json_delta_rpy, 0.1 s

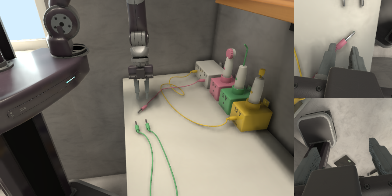R 262 -357 262, 0 0 -100, 0 -100 0, 94. L 285 287 62, 12 -26 -96, -93 -38 -1, 28. Base. Camera 584 -338 477, -35 78 -52, 92 38 -4

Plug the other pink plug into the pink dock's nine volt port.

{"left": {"position": {"x": 2.2, "y": 1.4, "z": 0.4}, "rotation": {"roll": -0.2, "pitch": 0.2, "yaw": -6.6}}}
